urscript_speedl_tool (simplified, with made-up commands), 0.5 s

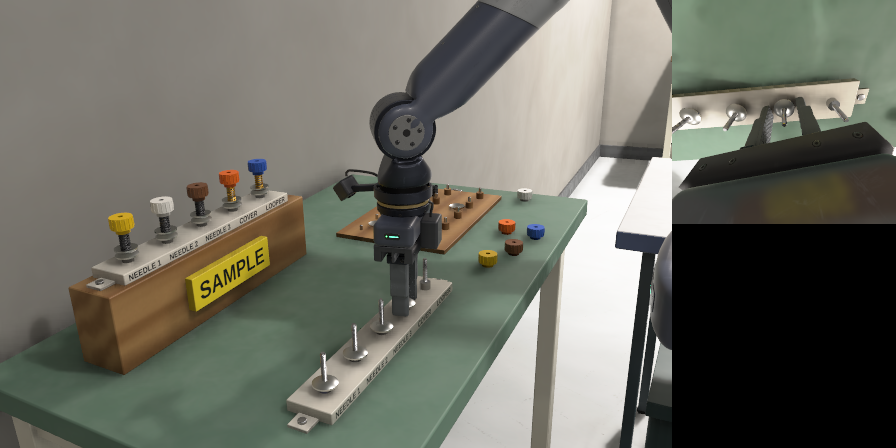R 68 380 746, 0 100 0, 32 0 95, 35. Base. Camera 410, -2 35 94, 100 5 0

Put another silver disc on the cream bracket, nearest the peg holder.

speedl(in_tool([0.003, 0.012, -0.087, 0.00, 0.00, 0.09]), a=5)
rq_move(173)
set_base([0.000, 0.000, 0.000])
